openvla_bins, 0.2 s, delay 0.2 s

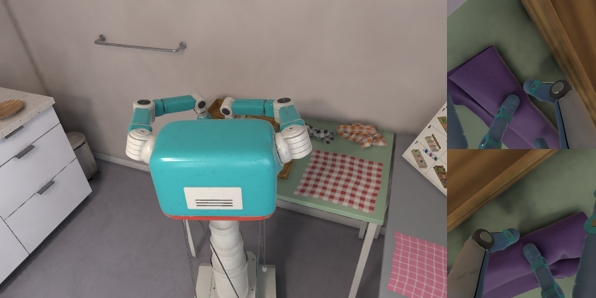R 62 -63 1777, 17 65 74, -22 76 -61, 11, tips 0 -12 123, 94 0 111, 0 12 123, -96 0 108. L -86 -97 1837, 17 65 74, 22 -76 61, 12, tips 0 13 123, 96 0 108, 0 -13 123, -94 0 110. Base. Camera 1095, -9 -78 -62

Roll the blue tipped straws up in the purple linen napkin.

127 131 126 126 128 129 22 128 128 128 128 128 128 128 128 128 128 128 128 127 131 126 125 127 129 24 128 128 128 128 128 128 128 128 128 128 128 128 128 128 128
